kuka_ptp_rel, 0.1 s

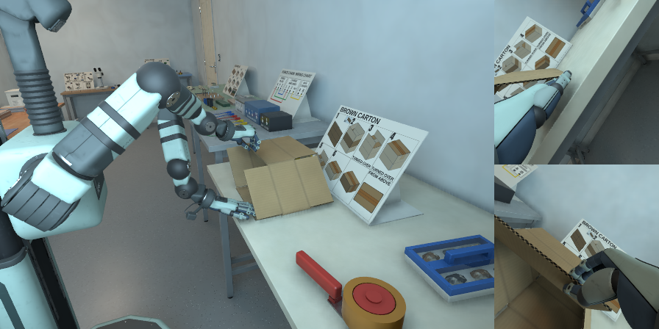R joints 130 -4 58 91 47 23 11, 588 96 961, 38 27 -88, 92 -1 40, 0, tips 13 32 103, 19 43 104, 3 44 105, -11 44 101. L joints 118 -12 38 113 40 45 14, 485 -26 748, 27 -8 -96, -92 26 -28, 25, tips 47 -87 62, 23 -121 81, 4 -129 86, -15 -121 82. Torso joints 606. Base. Camera 277 -795 1282, 29 88 -38, 94 -33 -5

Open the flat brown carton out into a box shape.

R: PTP_REL {A1 1.72, A2 2.70, A3 -0.65, A4 3.76, A5 -0.26, A6 2.05, A7 0.11}
R: SET_thumb({thumb_x 0.6, thumb_y 0.1, thumb_z -1.0})
R: SET_index({index_x -0.2, index_y -0.9, index_z -0.9})
L: GRIP(10.0)
L: SET_index({index_x 0.0, index_y -0.5, index_z -1.0})
